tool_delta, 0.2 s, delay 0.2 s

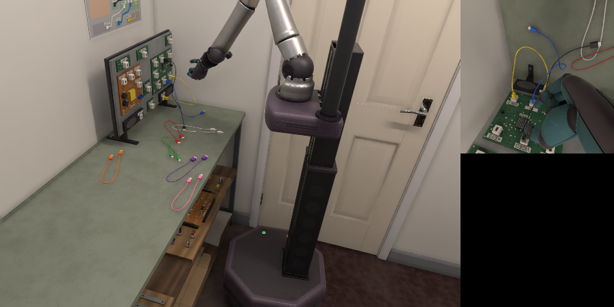R -148 532 1604, -63 2 78, 1 100 -1, 17, tips 15 24 124, 15 69 125, 6 43 74, -10 41 66, -22 39 59. Base. Camera 1667, 4 53 85, 100 -7 0

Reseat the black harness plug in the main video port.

R445498586502502501499t500500500i500500500m500500500r500500500l500500499 B500500500
